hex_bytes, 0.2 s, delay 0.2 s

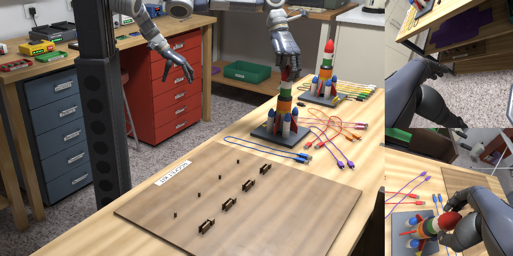R 301 413 1185, 0 100 1, 27 1 -96, 38, tips 15 22 124, 24 75 125, 5 75 125, -10 42 56, -22 42 51. L -73 572 1590, 0 100 0, -99 0 14, 96, tips 15 12 123, 21 -106 124, 4 -106 125, -13 -107 122, -28 -104 102. Base. Camera 1428, -1 45 89, 100 1 0

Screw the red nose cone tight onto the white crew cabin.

8037FE8078028053329B7800800800800800800800800800800800800800800800800800800800800800000800800800800800800800800800800800800800800800800800800
